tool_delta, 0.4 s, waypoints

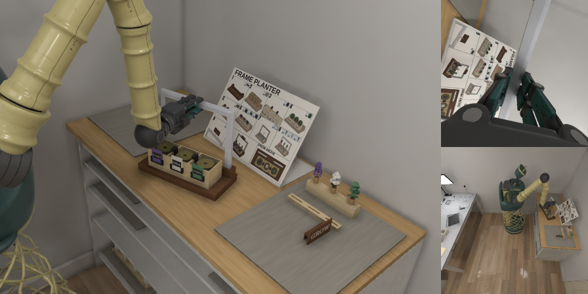R -58 653 1312, 51 -1 86, 0 -100 -1, 21. Base. Camera 915, 2 53 85, 100 -4 0

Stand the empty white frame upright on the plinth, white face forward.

R500491500500500500490 B500500501
